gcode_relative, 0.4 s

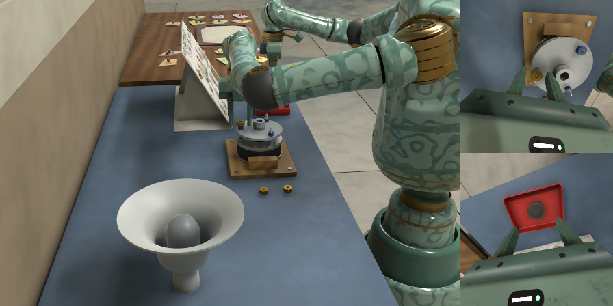R 536 -340 125, 0 0 -100, -35 94 0, 75. L 509 59 124, 0 0 -100, -97 -25 0, 38. Base. Camera 86 1215 688, 32 -82 -47, -93 -36 -1

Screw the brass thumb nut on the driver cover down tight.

T2 G91 G1 X0.5 Y0.5 Z-0.7 A0.1 B0.0 C51.2 S38.4
